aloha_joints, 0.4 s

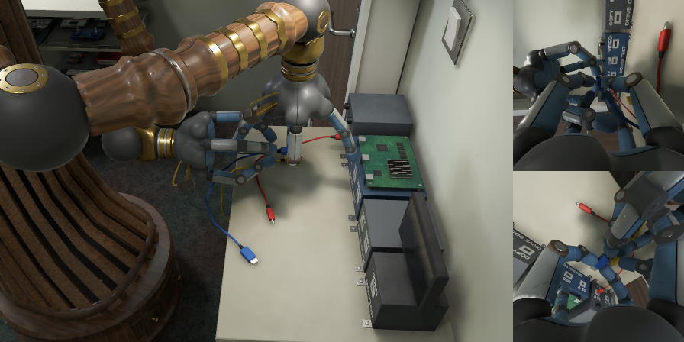R joints 25 82 -92 93 82 -88 -37, 696 -24 100, 0 0 -100, -27 96 0, 11, tips 0 -15 161, 116 0 177, 1 16 161, -116 0 177. L joints 26 17 -90 107 -69 -86 117, 648 -36 107, 96 28 -3, 17 -67 -73, 25, tips 0 22 179, 23 0 179, 0 -22 179, -22 0 179. Torso joints 338. Camera 834 -668 679, -23 69 -69, 95 31 0
[0.458, 0.294, -1.570, 1.870, -1.209, -1.496, 2.039, 0.13, 0.000, 0.022, 0.179, 0.023, 0.000, 0.179, 0.000, -0.022, 0.179, -0.022, 0.000, 0.179, 0.438, 1.431, -1.610, 1.621, 1.426, -1.537, -0.654, 0.06, 0.000, -0.015, 0.161, 0.116, 0.000, 0.177, 0.001, 0.016, 0.161, -0.116, 0.000, 0.177, 0.338]

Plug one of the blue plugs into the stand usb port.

[0.386, 0.310, -1.505, 1.826, -1.223, -1.523, 2.105, 0.10, 0.000, 0.019, 0.179, 0.020, 0.000, 0.179, 0.000, -0.019, 0.179, -0.020, 0.000, 0.179, 0.438, 1.431, -1.610, 1.621, 1.426, -1.537, -0.654, 0.00, -0.001, -0.004, 0.153, 0.116, 0.000, 0.177, 0.003, -0.001, 0.149, -0.117, 0.000, 0.177, 0.338]
